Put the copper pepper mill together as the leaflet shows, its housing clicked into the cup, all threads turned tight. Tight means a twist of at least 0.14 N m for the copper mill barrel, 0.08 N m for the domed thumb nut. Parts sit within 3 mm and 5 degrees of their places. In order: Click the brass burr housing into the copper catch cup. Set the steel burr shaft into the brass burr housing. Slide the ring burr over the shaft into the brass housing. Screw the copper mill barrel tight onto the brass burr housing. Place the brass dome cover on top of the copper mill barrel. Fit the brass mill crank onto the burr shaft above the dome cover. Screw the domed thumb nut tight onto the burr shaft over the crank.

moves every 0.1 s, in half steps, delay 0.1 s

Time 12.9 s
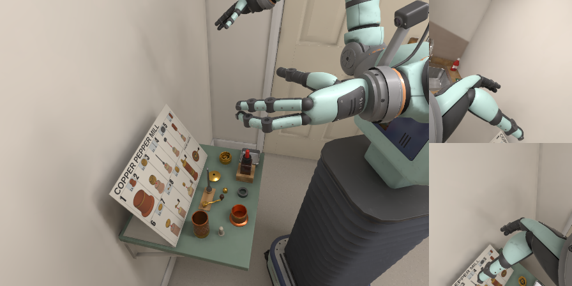C545 R509567435424554465478530593081t513490603i518589604m503590605e605530473 L519547322423516561562496579081t513510603i518411604m503411605e603563254

hold
Ri501500500m501500500
Ri502500500
Rm502500500
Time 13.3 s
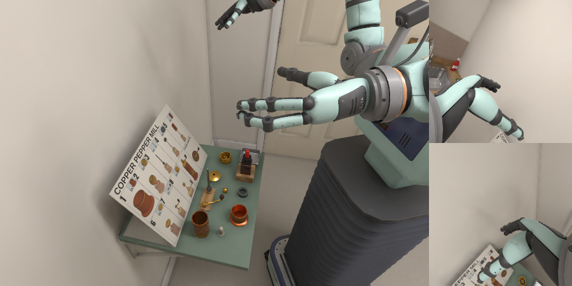C545 R509567435424554465478530593081t513490603i518589604m504590605e605530473 L520547322423516561562496579081t513510603i518411604m503411605e603563254

hold
hold
hold
hold
R504498502
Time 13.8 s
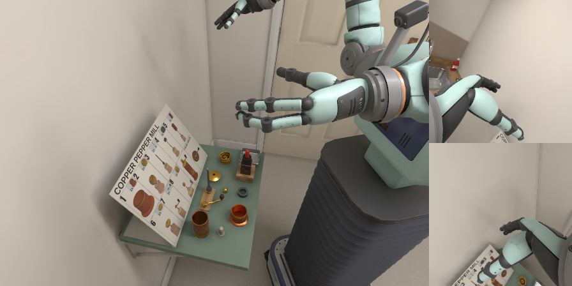C545 R509567435424554465478530593081t513490603i520589604m505590605e605530473 L520547322423516561562496579081t513510603i518411604m503411605e603563254

R502504502494500498500
R502514500483500493500e495508512
R502526498469502490500e494514521
R504538496453504486500e491524533
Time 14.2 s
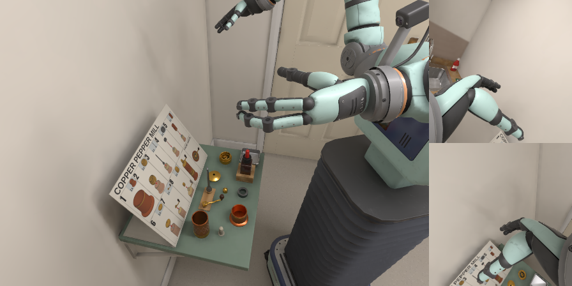C545 R509569434425553460480539590081t513490603i520589604m505590605e604531475 L520547322423516561562496579081t513510603i518411604m503411605e603563254

R505548492436504481500e490536545
R507550485420508476500e486546553
R506548479407514471500e483556560
R504542474395518468500e481568562
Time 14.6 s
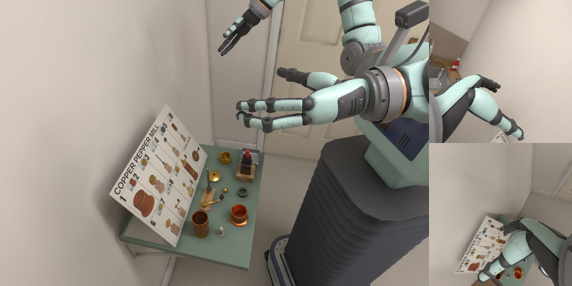C545 R509580431429537440493581558081t513490603i520589604m505590605e602538484 L520547322423516561562496579081t513510603i518411604m503411605e603564254

R500532472383524463500e479580564
R492522477374532456500e477592562
R481518487368542448500e476604558
R470522502365548438500e478616550
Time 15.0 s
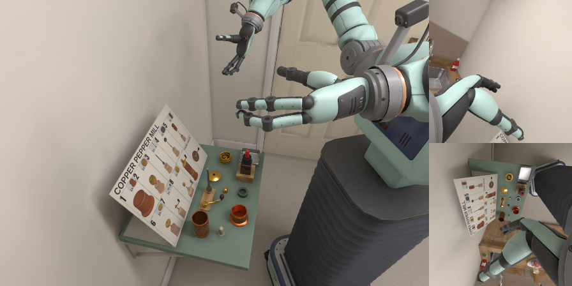C545 R508585426423505437520596482081t513490603i520589604m505590605e598555497 L520547322423516561562496579081t513510603i518411604m503411605e603563254

R461532517366552430500e477624540
R454554530369556420500e478632530
R456584530374556410500e483628517
R466616523384554403500
